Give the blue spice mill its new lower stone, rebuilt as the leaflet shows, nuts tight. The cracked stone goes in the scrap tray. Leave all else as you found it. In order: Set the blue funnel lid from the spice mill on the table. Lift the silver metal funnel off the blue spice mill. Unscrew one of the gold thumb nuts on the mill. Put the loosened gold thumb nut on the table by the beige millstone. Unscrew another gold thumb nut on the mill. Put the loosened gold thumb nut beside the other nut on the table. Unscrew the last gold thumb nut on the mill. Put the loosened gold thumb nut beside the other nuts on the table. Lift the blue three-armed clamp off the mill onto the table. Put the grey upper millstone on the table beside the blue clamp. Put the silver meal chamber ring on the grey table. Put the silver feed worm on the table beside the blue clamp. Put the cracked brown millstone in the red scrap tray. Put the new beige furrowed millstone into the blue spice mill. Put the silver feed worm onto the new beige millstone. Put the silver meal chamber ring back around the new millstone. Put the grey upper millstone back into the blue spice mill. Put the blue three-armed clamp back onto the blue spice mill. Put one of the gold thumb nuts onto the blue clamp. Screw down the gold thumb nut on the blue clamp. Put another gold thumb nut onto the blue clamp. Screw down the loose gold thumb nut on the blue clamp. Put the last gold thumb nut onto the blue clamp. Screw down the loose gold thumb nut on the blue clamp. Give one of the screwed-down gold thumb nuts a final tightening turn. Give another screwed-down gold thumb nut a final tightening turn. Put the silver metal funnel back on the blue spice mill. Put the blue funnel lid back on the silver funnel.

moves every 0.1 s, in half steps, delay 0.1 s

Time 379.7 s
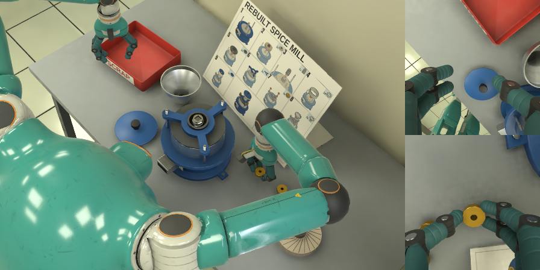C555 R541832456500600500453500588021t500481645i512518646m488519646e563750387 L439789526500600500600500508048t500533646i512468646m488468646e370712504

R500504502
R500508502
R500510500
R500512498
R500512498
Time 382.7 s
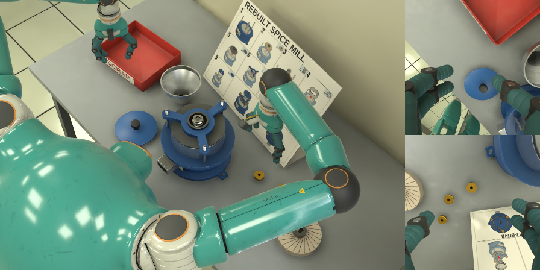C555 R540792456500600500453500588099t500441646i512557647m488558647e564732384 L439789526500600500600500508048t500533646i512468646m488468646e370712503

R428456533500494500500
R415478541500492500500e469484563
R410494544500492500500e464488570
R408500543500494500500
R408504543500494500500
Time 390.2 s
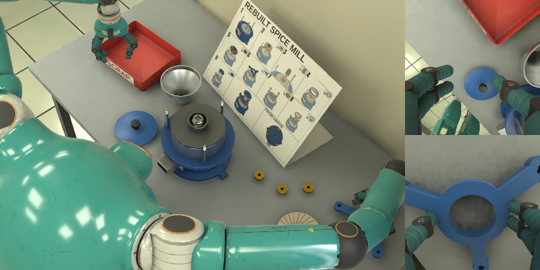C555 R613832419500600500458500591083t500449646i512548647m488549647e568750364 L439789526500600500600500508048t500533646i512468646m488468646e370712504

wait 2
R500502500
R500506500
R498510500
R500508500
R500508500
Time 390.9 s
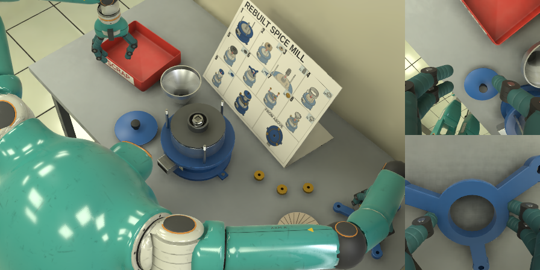C555 R613834419500600500457500590083t500449646i512548647m488549647e568751364 L439789526500600500600500508048t500533646i512468646m488468646e370712504

R500508500
R500508500
R500504500
R500498500
hold
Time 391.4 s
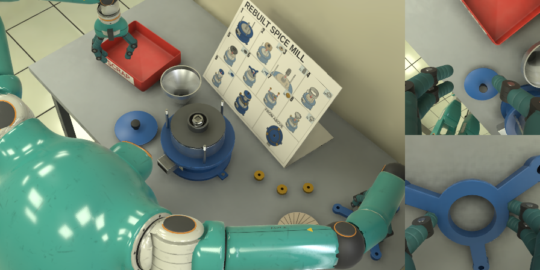C555 R613836419500600500457500590083t500449646i512548647m488549646e568752365 L439789526500600500600500508048t500533646i512468646m488468646e370712504

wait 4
R500500500t500527497i500478498m500477498
Rt500512500i500490500m500490500
R498500500t500499500i500501500m500501500
Rt500498500i500502500m500502500
Rt500498500i500503500m500503500
Rt500497500i500504500m500504500
Rt500493500i500509500m500508500
Ri500509500
Rt500497500i500506500
Ri500502500
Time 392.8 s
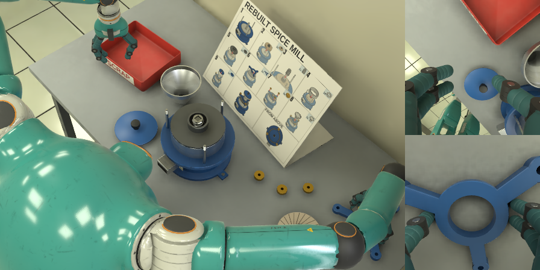C555 R613836419500600500458500591100t500440646i512557647m488557647e568752364 L439789526500600500600500508048t500533646i512468646m488468646e370712504

hold
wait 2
R500484500
R500462500
R493440503
R480426510
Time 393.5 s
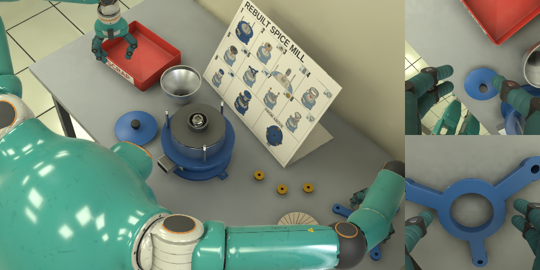C555 R613832419500600500458500591101t500440646i512559647m488559647e568750363 L439789526500600500600500508048t500533646i512468646m488468646e370712504

R457428522
R430440533
R417452541
R414456545e499470504
R412458544
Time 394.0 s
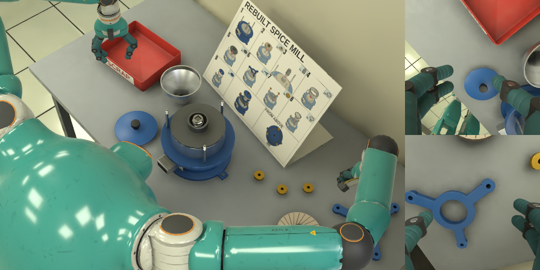C555 R601816425501600500457500591102t500440646i512559647m488559647e568741359 L439789526500600500600500508048t500533646i512468646m488468646e370712504

R412458544
R412460542
R412460542
R412458544
R412458544e494482542
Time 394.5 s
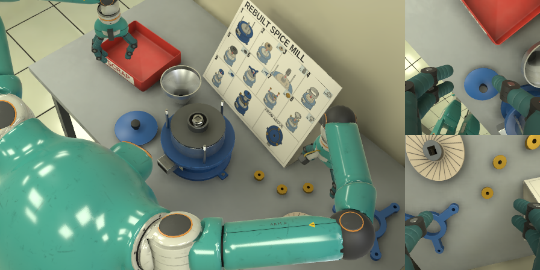C555 R576804437501600500458500591102t500440646i512559647m488559647e568735363 L439789526500600500600500508048t500533646i512468646m488468646e370712504

R412458546e493480548
R412458544e492482551
R412462542500502502500e489486555
R414458545e485484558
R412462544e480484563
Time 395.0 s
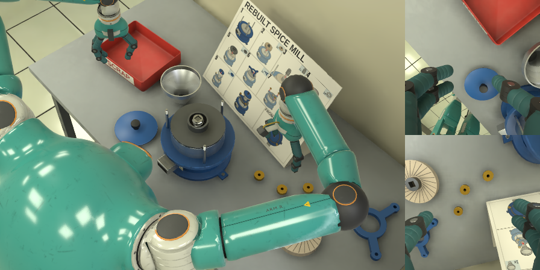C555 R552793449501600500458500591102t500440646i512559647m488559647e566731377 L439790526499600500600501508048t500533646i512468646m488468646e370712504

R408472543e477488569
R407478547e472490572
R407486547e467492575
R407490547e461494574
R405496547e457496575
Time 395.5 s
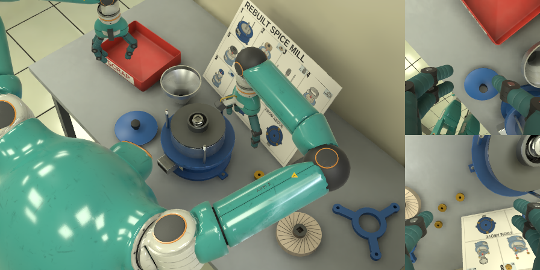C555 R524784463500600500458500591102t500440646i512559647m488559647e558727396 L439789526500600500600500508048t500533646i512468646m488468646e370712504

R405500547e451498572
R408508545e448502571
R430518535
R460538519
R486530508
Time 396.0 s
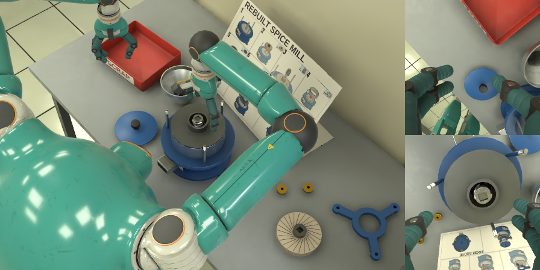C555 R500784474500600500458500591102t500440646i512559647m488559647e545727415 L439789526500600500600500508048t500533646i512468646m488468646e370712504

R498512502
hold
hold
R499518504t500502500i500499500m500498500
R498534510t500511500i500490500m500490500
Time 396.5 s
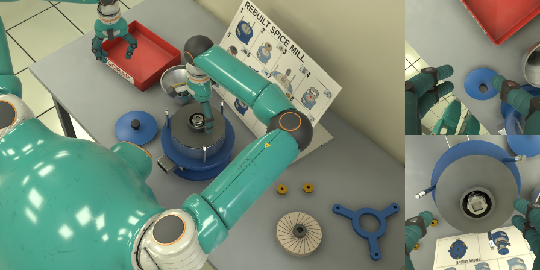C555 R497789475500600500458500591102t500440646i512559647m488559647e544730417 L439789526500600500600500508048t500533646i512468646m488468646e370712504

R498540508t500512500i500488500m500488500
R499536504i500489500m500489500
R498532502t500505500i500495500m500495500
R500526500t500495500
R500514500t500505500i500491500m500491500
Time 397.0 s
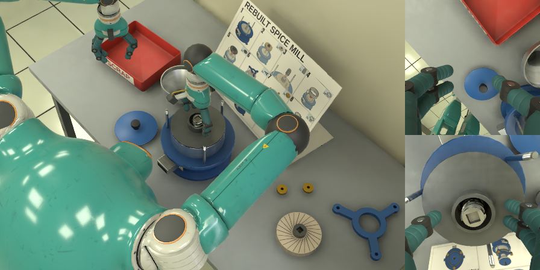C555 R497799477500600500458500591078t500452646i512547647m488547647e543735418 L439789526500600500600500508048t500533646i512468646m488468646e370712504

R500504500t500501500i500498500m500499500
Rt500504500i500497500m500497500
Ri500503500m500503500
Rt500502500i500496500m500495500
Rt500503500i500495500
Rt500504500i500495500
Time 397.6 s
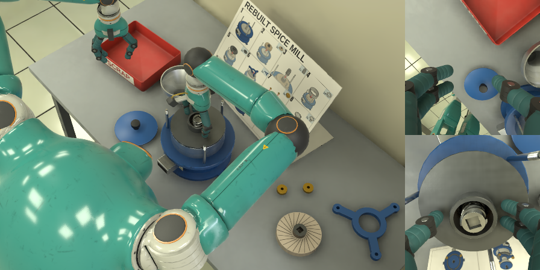C555 R497801477500600500458500591071t500454646i512543647m488542647e544736418 L439789526500600500600500508048t500533646i512468646m488468646e370712504

Rt500504500i500495500m500495500
Rt500504500i500495500m500495500
Rt500504500i500495500m500495500
Rt500505500i500495500m500495500
Rt500505500i500495500m500499500
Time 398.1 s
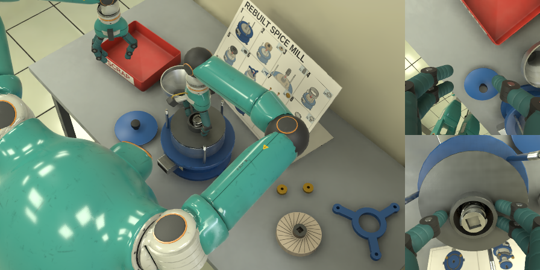C555 R497801477500600500458500591060t500459646i512536647m488536647e544736418 L439789526500600500600500508048t500533646i512468646m488468646e370712504

Rt500505500i500499500m500501500
Rt500505500m500501500
Rt500506499i500495499m500495499
Rt500519495i500483496m500484497
Rt500531489i500472492m500473493
Rt500535486i500470491m500471492
R500498500t500536486i500470491m500471492
R500488500
R500474500t500535486
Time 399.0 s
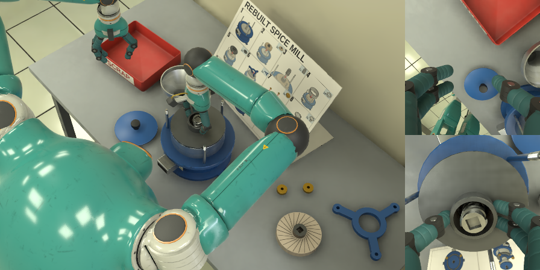C555 R497801477500600500458500591049t500466645i512532646m488534646e544736418 L439789526500600500600500508048t500533646i512468646m488468646e370712504

R500454502m500470491
R500438502
R500428500e495460495
R500430498e495460495
R509430496e502464490
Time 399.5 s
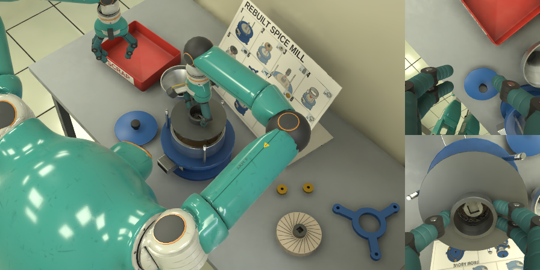C555 R497790477500600500458500591049t500466645i512532647m488534647e543731418 L439789526500600500600500508048t500533646i512468646m488468646e370712504

R525438486e512470480
R552456473e530478459
R577476460e546490440
R591496452e552502431
R591502452e549504428
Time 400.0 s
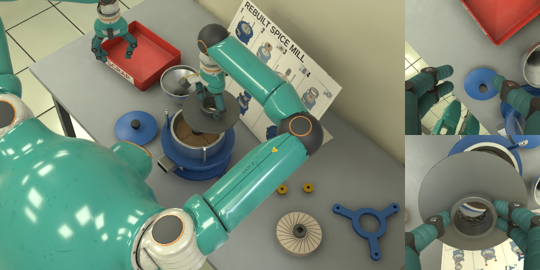C555 R508778472500600500458500591049t500466645i512532647m488534647e549724409 L439789526500600500600500508048t500533646i512468646m488468646e370712503

R588502454e542504429
R589504452e538504428
R589502452e532504429
R591502452e525504432
R588504456e521502435
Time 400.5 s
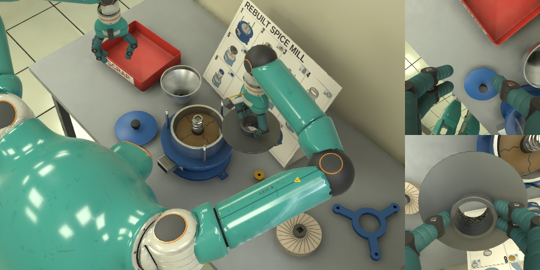C555 R533781458500600500458500591049t500466645i512532647m488534647e561727389 L439789526500600500600500508048t500533646i512468646m488468646e370712504

R588510454e516504436
R586514455e513506441
R586514455e511506445
R584524455e509510451
R584526455e507510454
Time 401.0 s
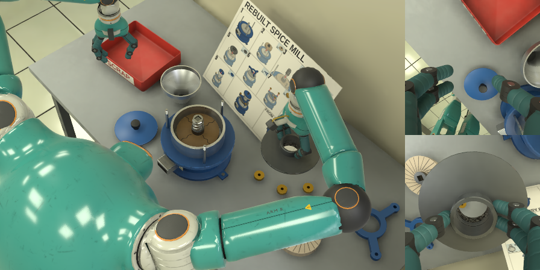C555 R558786446500600500458500591049t500466645i512532647m488534647e566729371 L439789526500600500600500508048t500533646i512468646m488468646e370712504

R582528457e504510460
R581530459e503510466
R581534459e501512472
R581534459e502514478
R582530457e501514482
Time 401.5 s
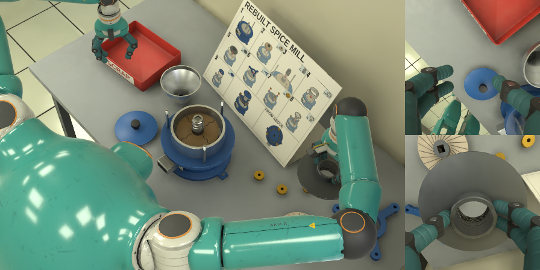C555 R582796434499600500458500591049t500466645i512532647m488534647e567733361 L439789526499600500600501508048t500533646i512468646m488468646e370712504

R580534456e502518488
R582530457e501516494
R579534458e502518502
R572542463e502524509
R559552471e504530513
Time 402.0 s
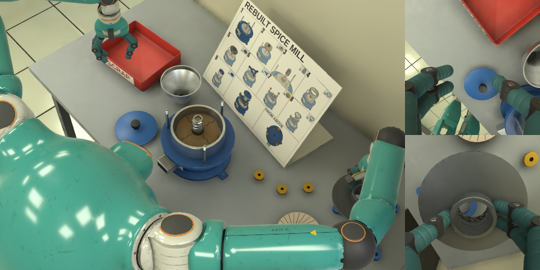C555 R603806424499600500458500591049t500466645i512532647m488534647e568738358 L439789526500600500600500508048t500533646i512468646m488468646e370712503

R532548484e502526513
R509540494e500520508
R498516500e502508502
R496502499e502502500
Re500496500
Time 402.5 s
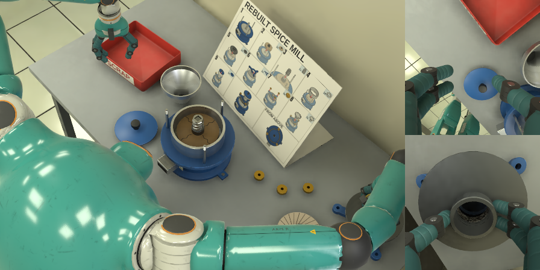C555 R614821418500600500458500591049t500466645i512532647m488533647e568745361 L439789526500600500600500508048t500533646i512468646m488468646e370712504

hold
hold
hold
hold
R498488500
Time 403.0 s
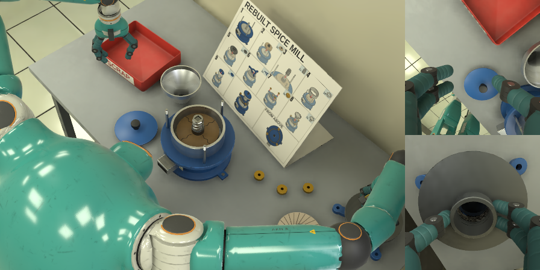C555 R613821418500600500458500591049t500466645i512532647m488533647e568745361 L439789526499600500600501508048t500533646i512468646m488468646e370712503

R496488499
hold
R498490502
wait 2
R500492500
R500496500
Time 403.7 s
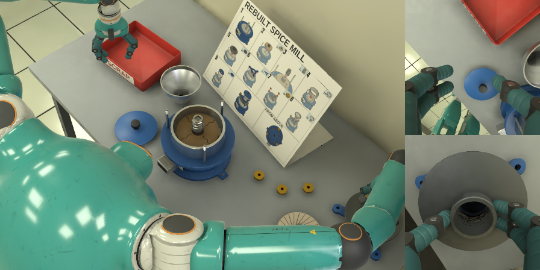C555 R613821418500600500458500591049t500466645i512532647m488533647e568745360 L439789526499600500600501508048t500533646i512468646m488468646e370712503

R498502500
R498502500
R498500500
R500500500
R500500500
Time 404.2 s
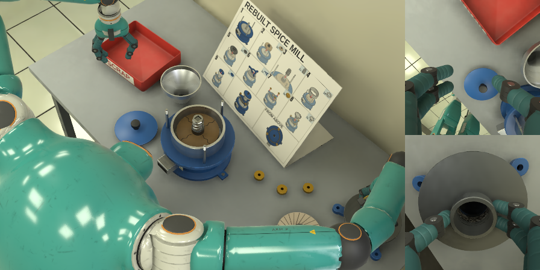C555 R613823418500600500458500591049t500466645i512532647m488533647e568746361 L439789526499600500600501508048t500533646i512468646m488468646e370712503

R498498500
R498496500
R498496500
R500498500
R498492500
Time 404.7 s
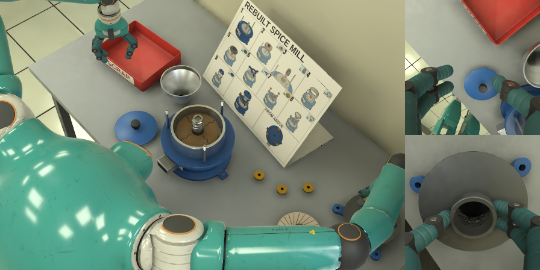C555 R613825418500600500458500591049t500466645i512532647m488533647e568747361 L439789526500600500600500508048t500533646i512468646m488468646e370712503

hold
R500492500
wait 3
Rt500529491i500476493m500476493
R500498500t500511497i500490498m500490498
Rt500499500i500501500m500501500
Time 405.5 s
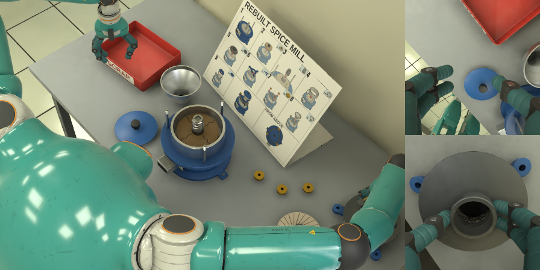C555 R613825418500600500458500591049t500466645i512532647m488534647e568747361 L439789526499600500600501508048t500533646i512468646m488468646e370712503

R500494500t500498500i500502500m500502500
R500476500t500498500i500503500m500503500
R498456500t500497500i500504500m500504500
R489438504t500489500i500512500m500511500
R475428512t500482500i500519500m500518500
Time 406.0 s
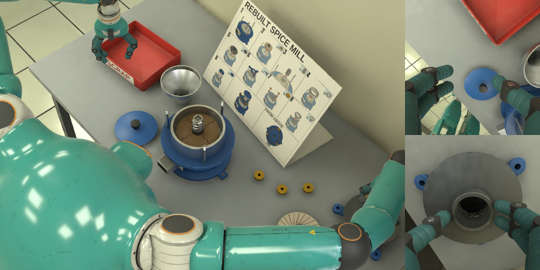C555 R613820418500600500458500591056t500463645i512535647m488537647e568745360 L439789526500600500600500508048t500533646i512468646m488468646e370712503

R453434523500498500500t500478500i500524500m500524500
R428446535500496500500t500474500i500526500m500526500
R417456541t500477499i500519500m500522499e498472500
R412462544500496502500t500485499i500514499e498476508
R412464544500496502500e499482514
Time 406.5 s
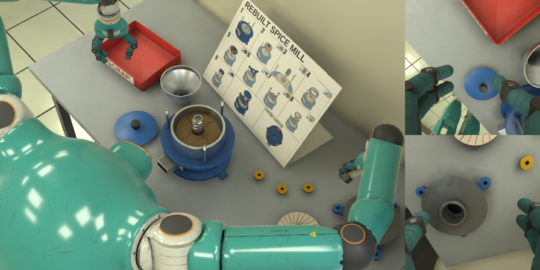C555 R600805424501600500457500590113t500435646i512564648m488565647e568736357 L439790526499600500600501508048t500533646i512468646m488468646e370712503

R410470546500496502500m500501500e500488520
R409470548500496500500
R410476546500496502500
R410478546500496502500
R409480548500496500500
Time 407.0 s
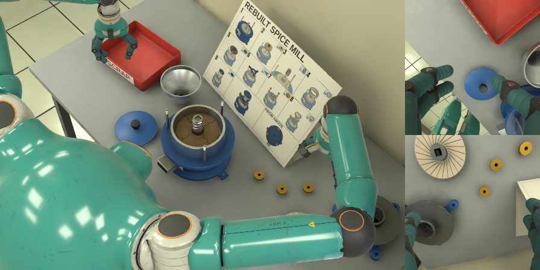C555 R573795438500600500453500588126t500424645i512574647m488574646e567733363 L439789526500600500600500508048t500533646i512468646m488468646e370712504

R410484546500496500500e492492549
R410484546502496502500e492492553
R407484547502494502500e489494559
R405488547
R409482548500496500500
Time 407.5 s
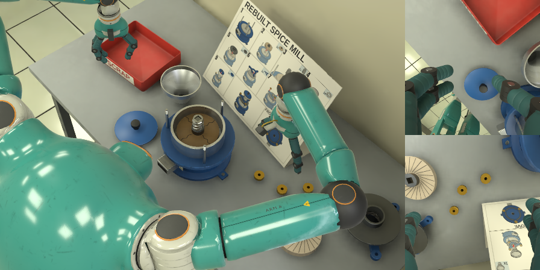C555 R547791451500600500449500586126t500424645i512574647m488574646e565732378 L439790526499600500600501508048t500533646i512468646m488468646e370712504

R407486547500496500500
R410486546500496500500
R409484548500496500500e464490572
R409484548500496500500e460488572
R407486547502496502500e454490571
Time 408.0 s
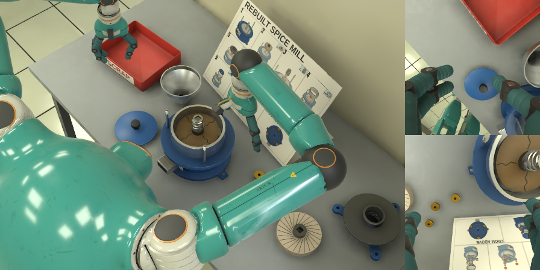C555 R521787464501600500446501584126t500424645i512574647m488574646e557730398 L439789526499600500600501508048t500533646i512468646m488468646e370712503

R408490545502496502500
R414494543502496500500
R441518529500496500500
R471532515
R491524504
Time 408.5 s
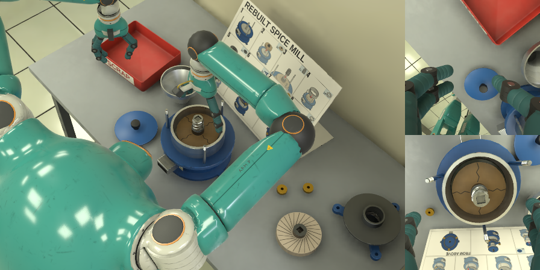C555 R499785475500600500443500582126t500424645i512574647m488574646e545730416 L439789526500600500600500508048t500533646i512468646m488468646e370712503

hold
R500500500
hold
hold
hold
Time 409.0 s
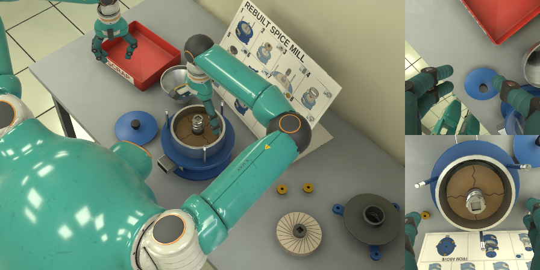C555 R497789476500600500443500582126t500424645i512574647m488574646e544732417 L439789526500600500600500508048t500533646i512468646m488468646e370712503

R502502498
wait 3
Rt500499500i500501500m500502500
Rt500492496i500509496m500509496
Rt500482488i500519489m500519489
Rt500477483i500524484m500524484
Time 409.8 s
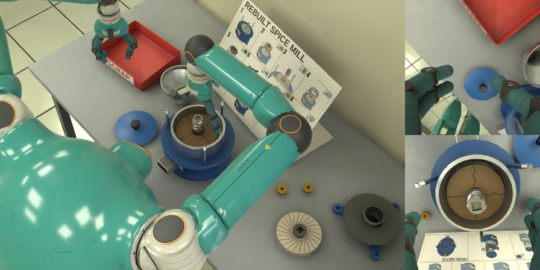C555 R498789476500600500443500582126t500424645i512575646m488575646e544732417 L439789526500600500600500508048t500533646i512468646m488468646e370712503

Rt500481484i500521485m500521485
hold
Rt500495495
hold
hold
